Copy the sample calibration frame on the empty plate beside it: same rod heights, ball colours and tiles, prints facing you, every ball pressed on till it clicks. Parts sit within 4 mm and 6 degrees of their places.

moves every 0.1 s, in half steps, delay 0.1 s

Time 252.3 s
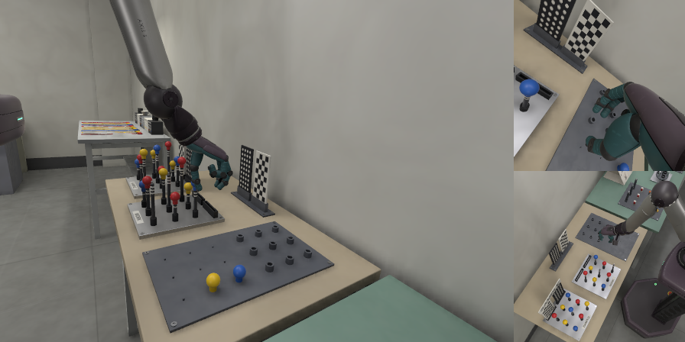C516 R474558408500600500587500550038t514520624i524573625m506573625r490540566l478539559e427422383

R568546382500526500500
R568548382500526500500
R567550384500526500500
R565552387498526499500
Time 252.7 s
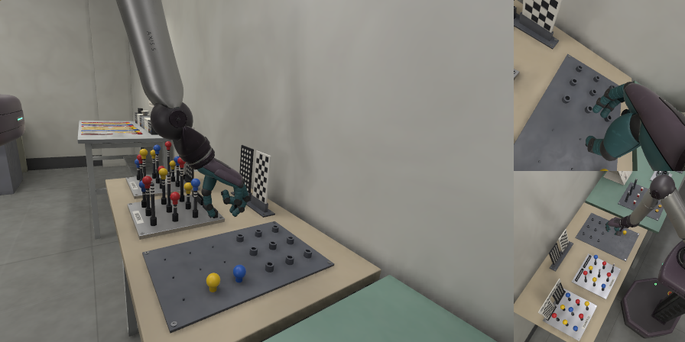C516 R486566388499600500593500536038t514520624i524573625m506573625r490540566l478539559e438430374

R557552399499526497500
R545550417499524497500
R529544447501518498500
R514534471
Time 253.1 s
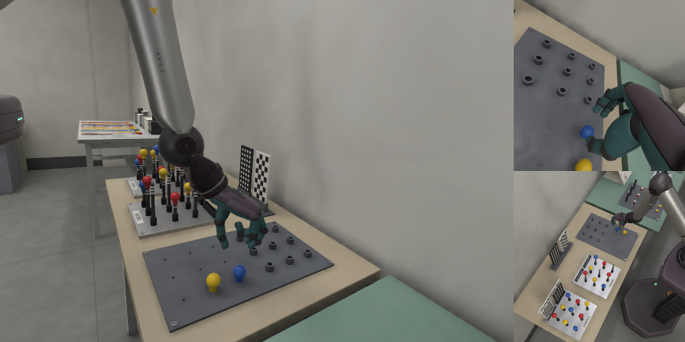C516 R494575373500600500597500523038t514520624i524573625m506573625r490540566l478539559e446438368

R505520489
R500508496
hold
hold
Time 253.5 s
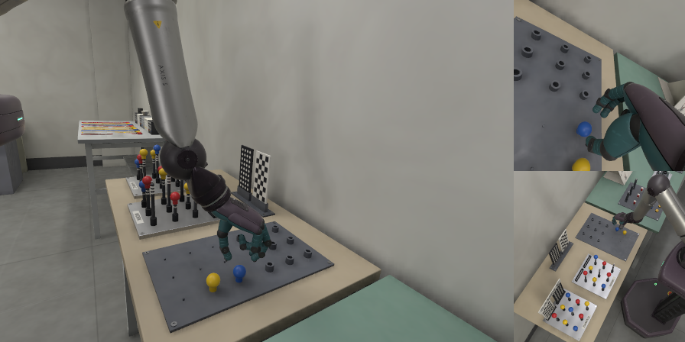C516 R495578372500600500598500521038t514520624i524573625m506573625r490540566l478539559e447441367

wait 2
R497520501
R496540500
R496552500t501506499i499496499m500498499r500500499
R498544499t501503500i500498500m500497500r499500500
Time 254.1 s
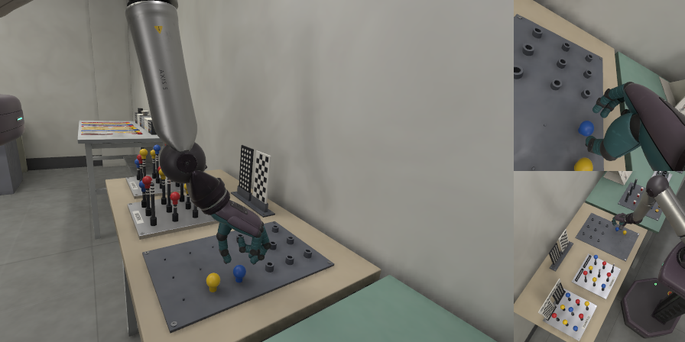C516 R495582372500600500598500521038t514520624i524573625m506573625r490540566l478539559e449446368

R498528499t501508499i499496499m500496499r500500499l501500499
Rt500499501i500500501m500499501r500500501l501500500
Rt500507499i500497500m500498500r500500499
Rt500501501m500497501r500500501l500500501
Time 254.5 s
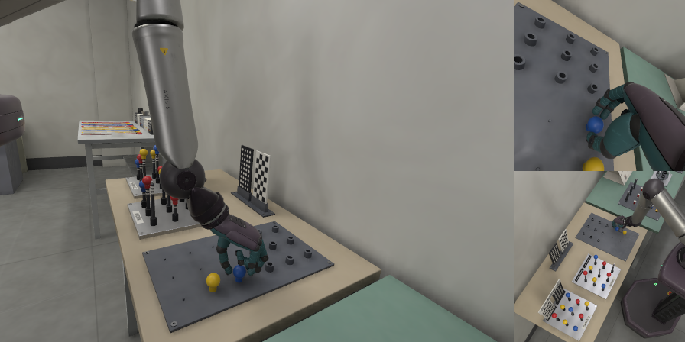C516 R495587372500600500598500521029t515525624i523570625m506570625r490540566l479539559e451449369

Rt500503500i500495500m500496500
Rt500502501i500496500m500496500
Rt500503500i500496500m501495500
Rt500499500i501500500m501498500
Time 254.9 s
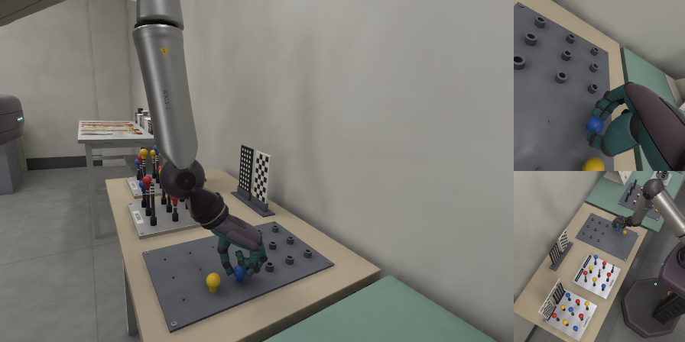C516 R495587372500600500598500521023t515528624i524566625m506567625r490540566l479539560e451449369

Rt501509498i500496499m500497499r500500499l500500499
Rt502519494i499492497m499493496r500500497l501500497
Ri498491497m499493497
Ri498491498m500492497r500500497
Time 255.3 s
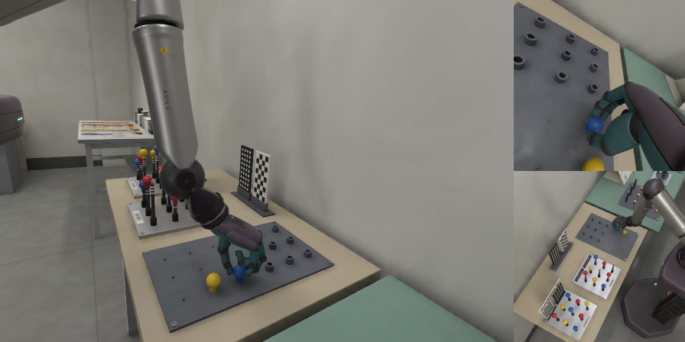C516 R495587372500600500598500521020t516529624i524565625m506566625r490540565l479539558e451449369

Rt501517495i498490498r500500497l501500497
Rm500491497
Rt501518495r500500497
Rt501519494i499490497r500500497l500500498
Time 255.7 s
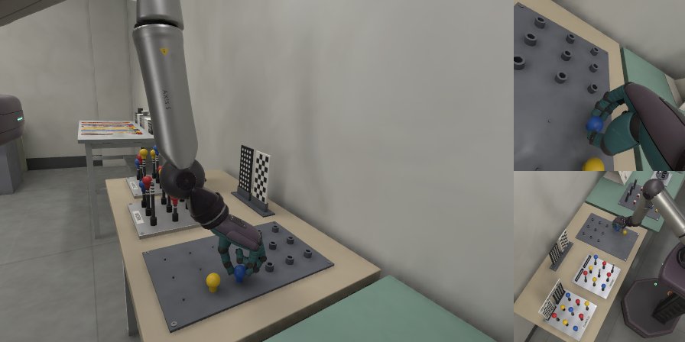C516 R495587372500600500598500521020t515530624i523564626m506565625r490540561l479539555e451449369

Rl500500498
R498496499t502520493i499489496m500491496r500501497l500501498
R498478499m500490496
R494458506t502521493l500501499
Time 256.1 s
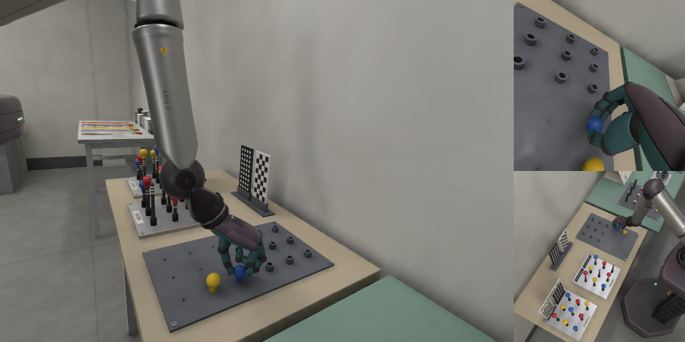C516 R495587372500600500598500521020t515530624i524564625m506565625r490540558l479539553e450449369

R477438525r499501499l500501499
R456430550500498500500t502522492
R437430574499490502500m499489496r500501499l500501499
R426432586499480502500t503524491i497488496r500501499
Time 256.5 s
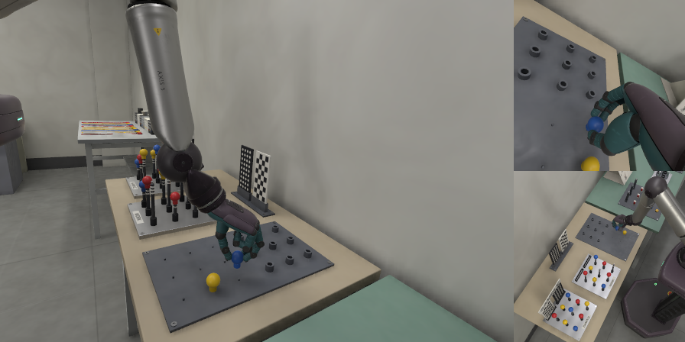C516 R491577377501600501598499522019t515530624i525564625m506565625r490541557l479541552e444438374

R420436592499474502500l500501499
R418440595500472500500m500488495r500501499
R417444597500470500500e429446548
R416446598500470500500
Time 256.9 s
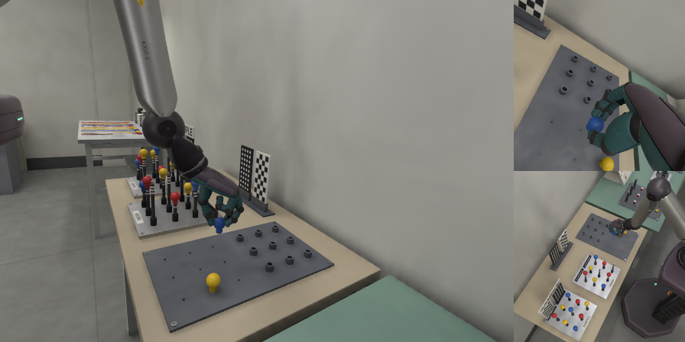C516 R477566393500600500593500536019t515530624i523564625m506565625r490542556l478542551e432427382

R416448598500470500500
R416448598502472501500
R416450598502472501500
R416452598502470501500
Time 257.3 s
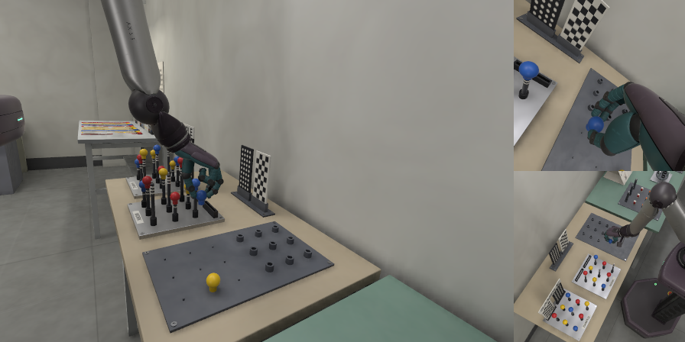C516 R463557411500600500586500551019t515530624i523564625m506565625r490543556l478542550e419419389

R415456600500470500500
R415458600500470500500
R414460602500470500500
R413464599502470501500
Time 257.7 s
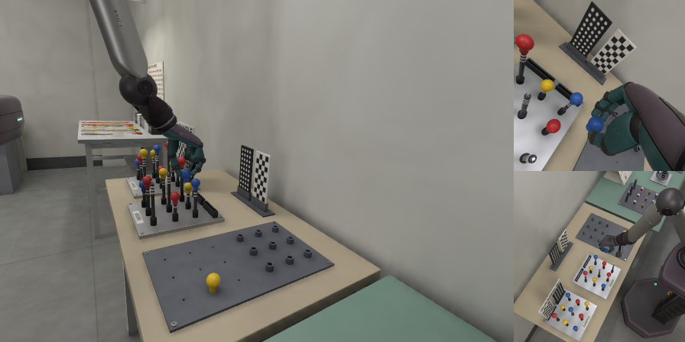C516 R449550428500600500575500566019t515530624i523564625m506565625r490543556l478542550e407414393

R422474590502470501500
R434486574500472500500
R456502550500482500500
R476512527
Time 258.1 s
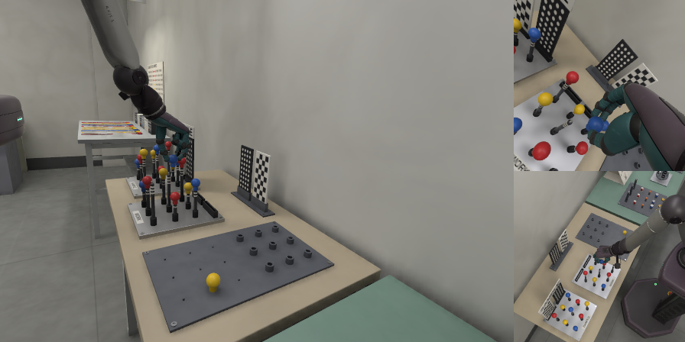C516 R436546444500600500563500578019t515530624i523564625m506565625r490543556l478542550e400412396

R490512508
hold
hold
hold
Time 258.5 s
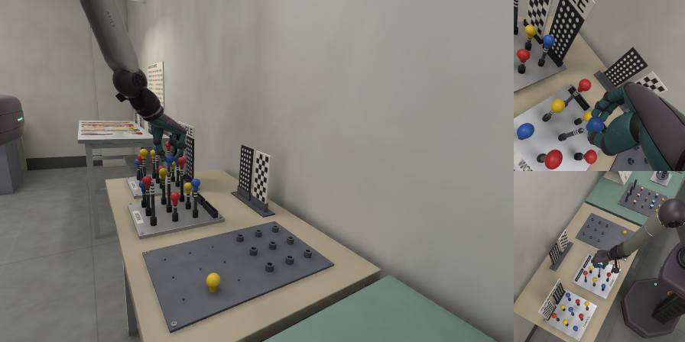C516 R434547446500600500562500579019t515530624i523564625m506565625r490543556l478542550e400414398

hold
R497514498
R495528497
R495534497
R497526498
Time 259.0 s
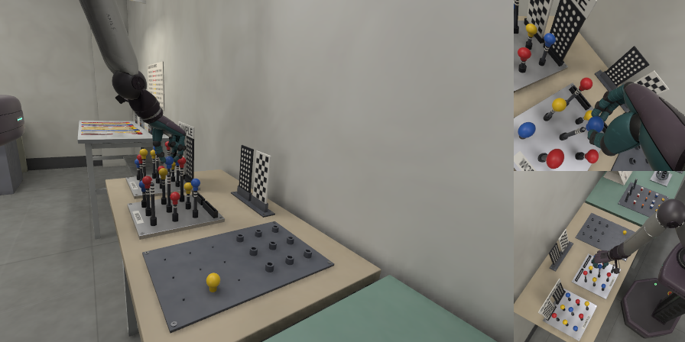C516 R434550446500600500562500579019t515530624i523564625m506565625r490543556l478542550e401416401

R497514498
hold
hold
hold
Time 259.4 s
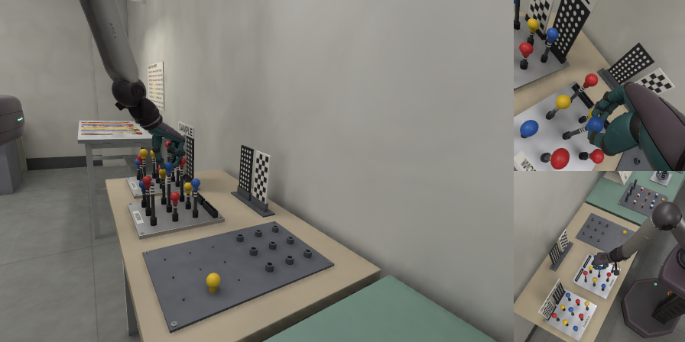C516 R434553446500600500562500579019t515530624i523564625m506565625r490543556l478542550e402418402

R499506497
R499514497
R499520497
R500520496
R499520494
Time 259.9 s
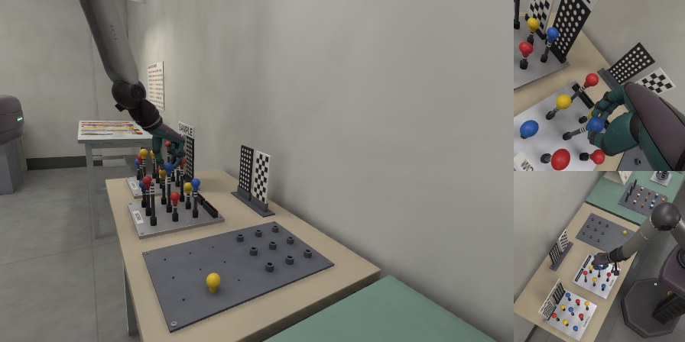C516 R434554446500600501562499579019t515530624i523564625m506565624r490543556l478542550e402419403

hold
hold
R497508493t502518494i499491497m500492497
R497498493t500506498i500497499m500497499
R499496494t500499500i500501500m500501500
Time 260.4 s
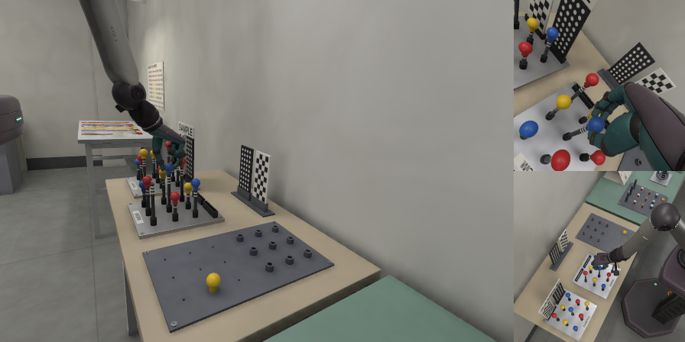C516 R434554446500600500562500579020t515529624i524564625m506565624r490543556l478542550e402419403

Rt500497500i500503500m500503500
Rt500496500i499505500m500505500
R498494496t500493500i500508500m500508500r500500503l500499503
R498478496m500506501r500499504
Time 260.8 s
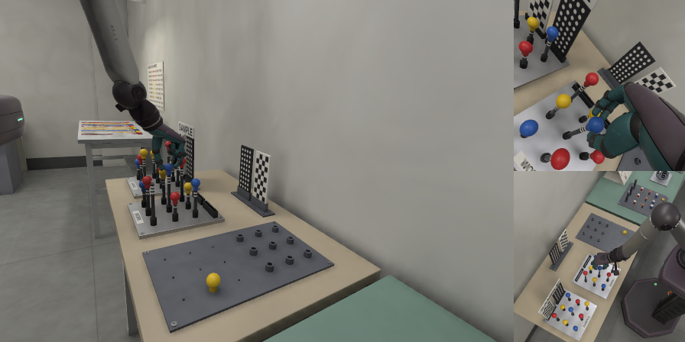C516 R434554446500600500562500579030t515525624i523569625m506570624r490542556l478542551e402418403

R501458491t500496501i500503501m500502501r500498507l501498506
R517448466r500499504l500499503
R537454434m500499500r500500504
R556476405500508500500r500500502l500500502
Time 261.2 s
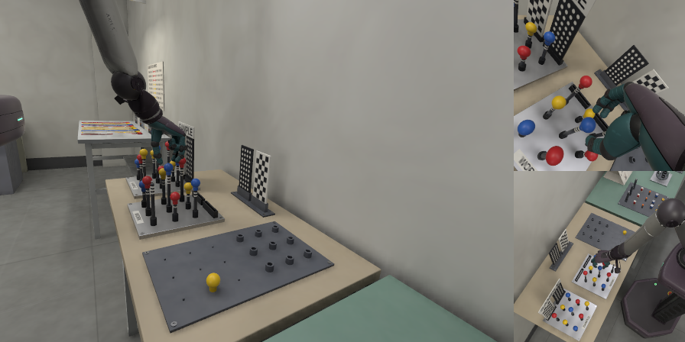C516 R436547442500600500562500579037t515520625i523573626m506573625r490541562l478540556e402413395

R565496390500518500500
R567514384500526500500r500500502
R568524382500530500500r500500502l500500502
R567532379500530500500
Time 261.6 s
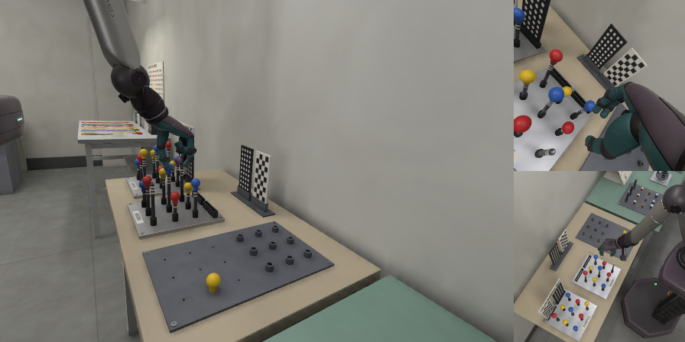C516 R448548423500600500571500570037t515521625i523572626m506573625r490541565l478540558e411412386

R569536380500530500500r500499501
R568538382500528500500
R567540384500528500500l501499501e567534469
R566544385500530500500
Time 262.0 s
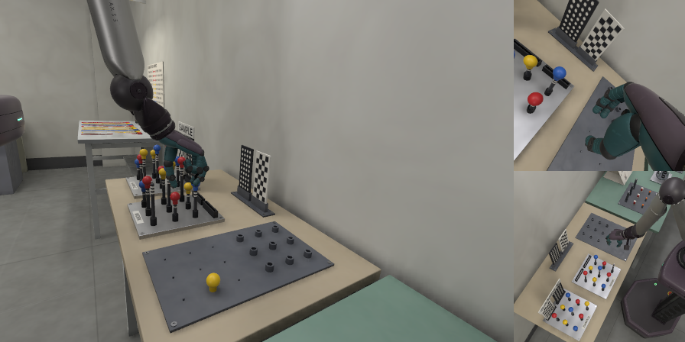C516 R459554403500600500582500557037t515521625i523572626m506573625r490540566l478539559e423417379

R566546385500530500500
R565550387500530500500
R565552387500530500500
R564556389500530500500
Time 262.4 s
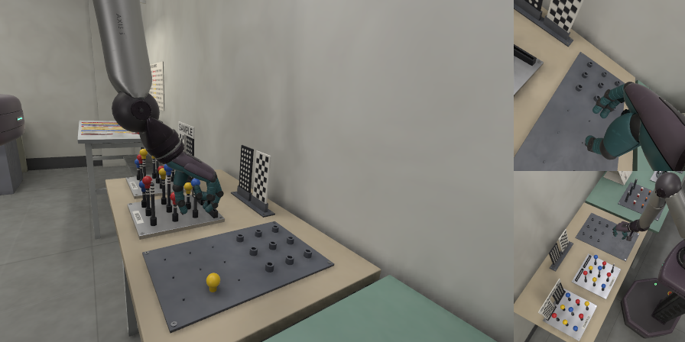C516 R471563384499600500591500542037t515521625i523572626m506573625r490540566l479539560e434425372

R561558392498528499500
R553558408499528497500
R543554425499528497500
R527544451
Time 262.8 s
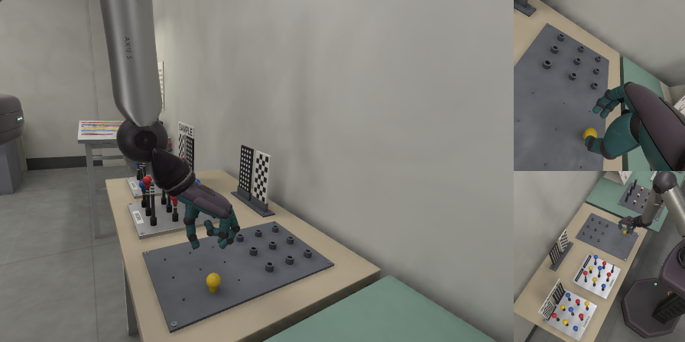C516 R481573367500600500597500526037t515521625i523572626m506573625r490540566l479539560e444435365

R513534473500510500500
R505520489
hold
hold
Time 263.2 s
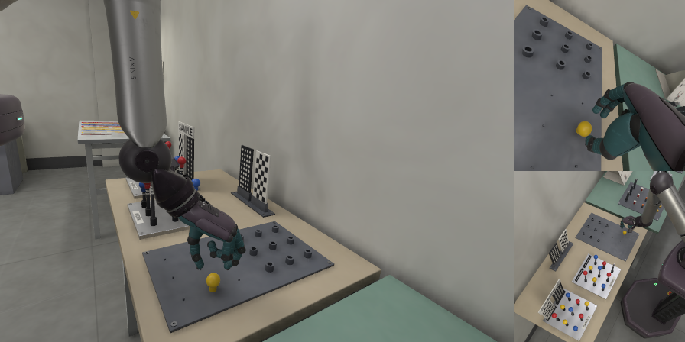C516 R482578364500600500598500521037t515521625i523572626m506573625r490540566l479539560e447439364

hold
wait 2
R496520500
R496542500t500502500i500498500
R496552500t500506499i500496499m500498499r500500499l500500499
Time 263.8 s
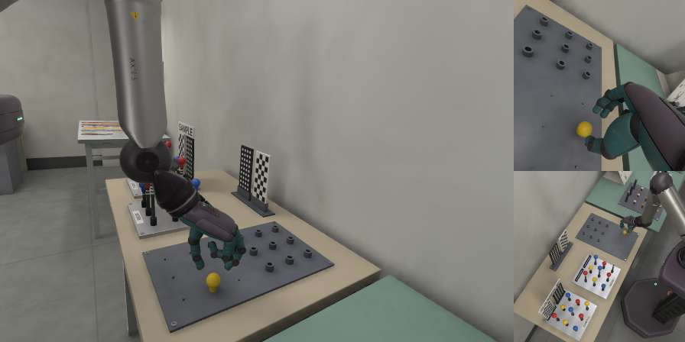C516 R482579364500600500598500521037t515521625i523572626m506573625r490540566l479539560e448442365

R498544499t500501500i500498500m501500500r499500500l500501500
R498526499t500501500m500499500
Rt500499500i500501500
hold
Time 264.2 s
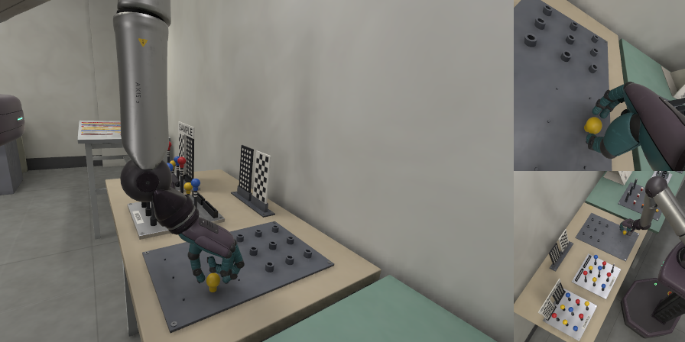C516 R482586364500600500598500522033t515523624i523570626m506572625r490540566l479539560e451448366

R498500499t500505500i500494500m500495500l500499500
Ri500495500
Ri500495500
Rt500504500i500494500m500495500
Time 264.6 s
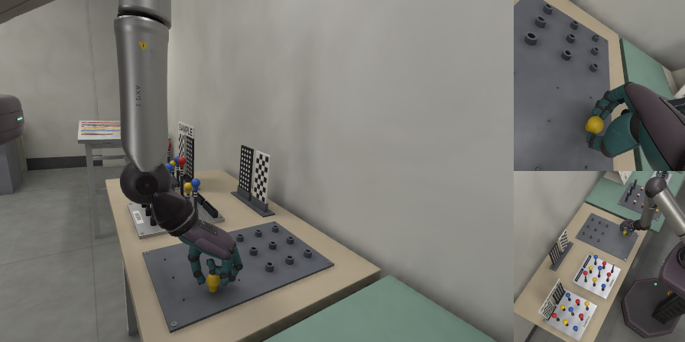C516 R482587364500600500598500521025t515527624i523566626m506567625r490540566l478539560e451448366

Rt500499500i500499500
Rm500495500
Rt501507498i500496498m500499499
Rt502518495i499491497m500496497r501500497l501501498
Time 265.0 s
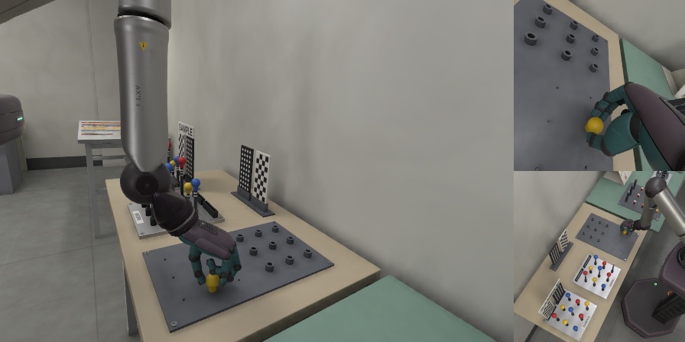C516 R482587364500600500598500521024t515525625i524565626m506564626r490540566l478539560e451448366

Rt502521494i499490497m500494497
Rm500493497l501501497
Ri498490497r500500497l501500497
Ri498489497m499492497
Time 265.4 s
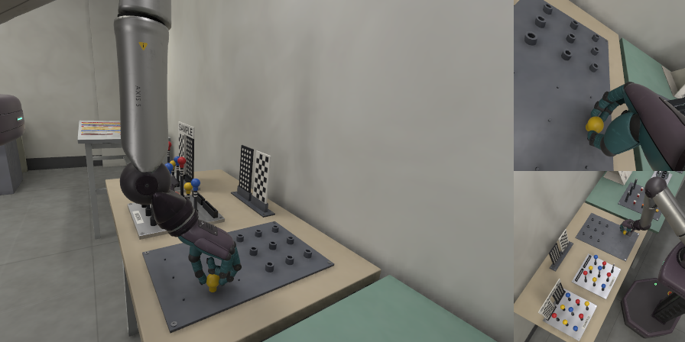C516 R482587364500600500598500521020t515529624i524564625m507565625r491540563l479540557e451448366

Rt502519494r500500497l500500498
Rm499491497r500500497l500500498
R498496499t502520494l500500498
R498478499t502521494i498488497r500501497l500501498
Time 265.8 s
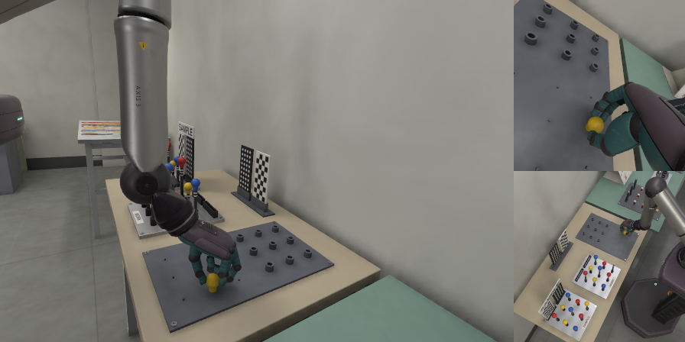C516 R482587364500600500598500521020t515529624i524563625m506564625r491540559l479540554e451448366

R495458504t503521493i498488496l500501498
R479438522t503522493l500501498
R459428543m500491496r499501499
R440424564500490500500t503523492i498487496m500490496r499501499l500501499
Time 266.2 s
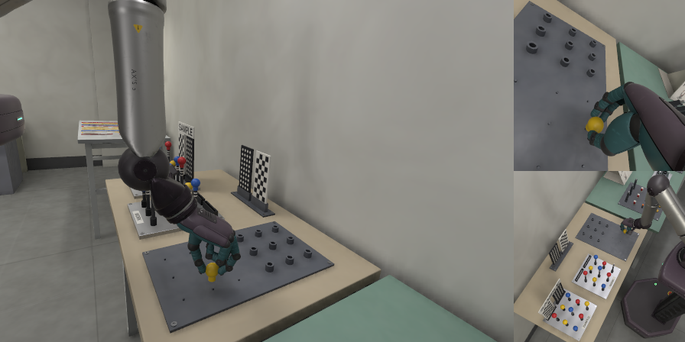C516 R479578367500600500598500521020t515529624i524563626m506565625r490541557l479541552e446440368

R429426578500478500500l500501499
R425430585500470500500t503525491i498486495r500501499
R421434587500466500500i497486495m500489496r500502499
R420438589500466500500
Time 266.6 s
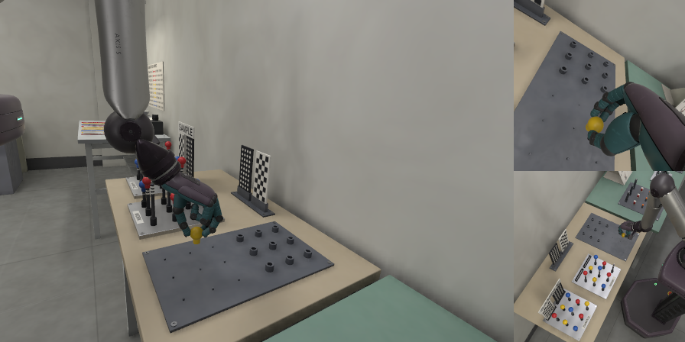C516 R467566381500600500594500535019t515529624i525563626m506564625r490542556l478542551e436427375

R418440588500466500500
R417442589502466501500
R417444589502466501500
R416448591502466501500
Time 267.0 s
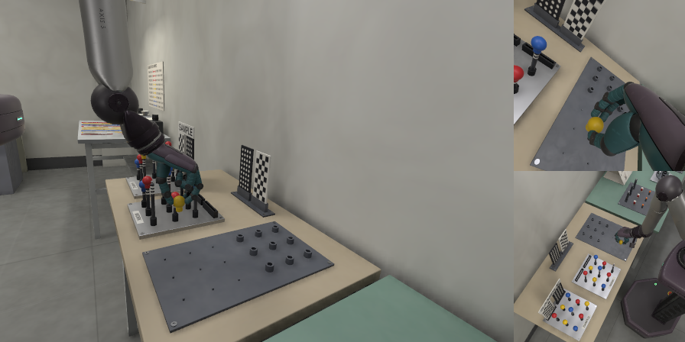C516 R453556397500600500585500553019t515529624i524563626m506564625r490543556l478542551e423417380

R418450592500466500500
R415454593500468500500
R416458591500468500500
R423468584502466501500
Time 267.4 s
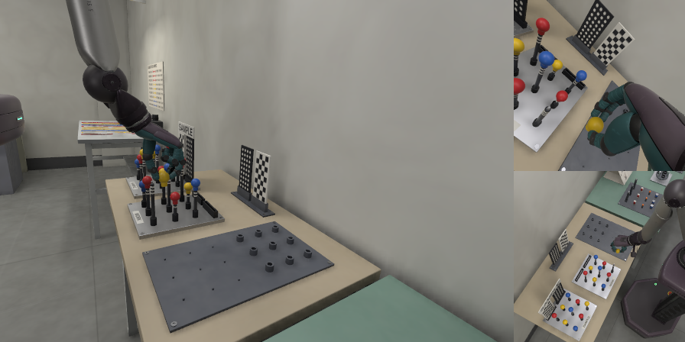C516 R439548413501600500572500569019t515529624i524563626m506564625r490543556l478542551e410410383

R436482571502468501500
R458498547502478501500e483502520
R476512523500488500500
R489512507
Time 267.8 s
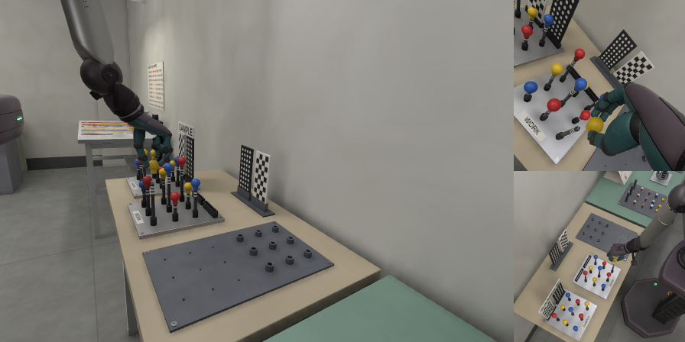C516 R431547423500600500562500579019t515529624i524563626m506564625r490543556l478542551e405409386

hold
hold
hold
R499500497
R499502497
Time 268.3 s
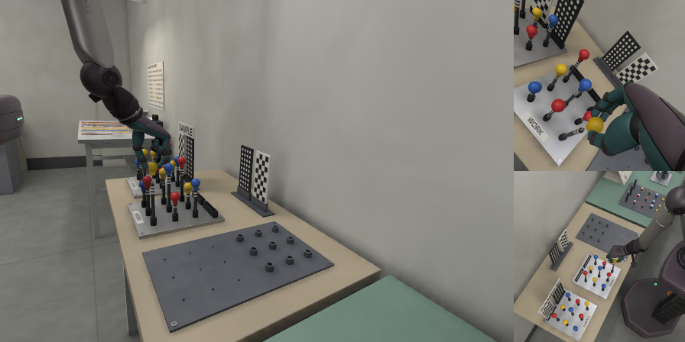C516 R430548423500600500561500579019t515529624i524563626m506564625r490543556l478542551e405410388

R498514499
R497526498
R497530498
R498526496
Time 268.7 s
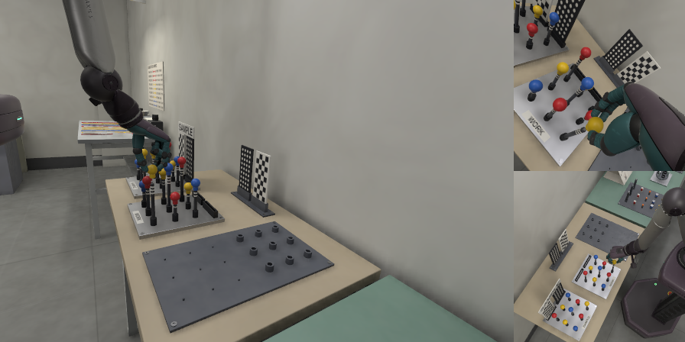C516 R430551423500600500561500579019t515529624i524563626m506564625r490543556l478542551e408413391

R498514496
R498506496
hold
hold
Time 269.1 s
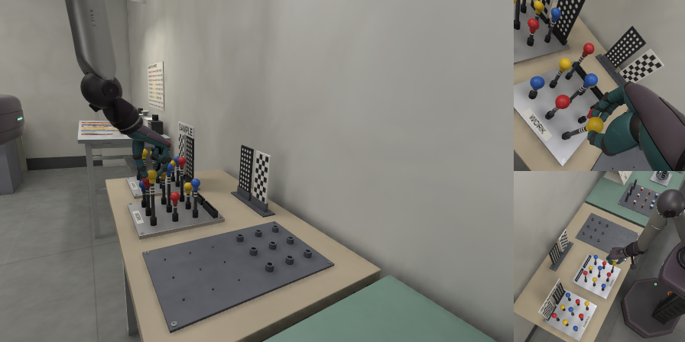C516 R430553423500600500561500579019t515529624i524563626m506564625r490543556l478542551e409414393

R499508497
R499516497
R499520497
R498520496
R498520496499500502500
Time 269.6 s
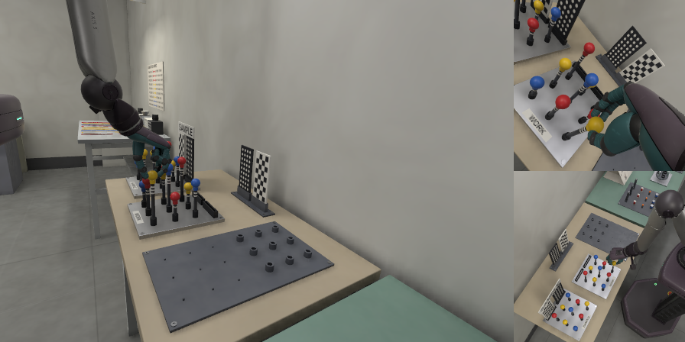C516 R430554424501600501561499579019t515529624i524563625m506564625r490543556l478542551e410416394

hold
hold
hold
R497506493t502519494i499490497m500492497
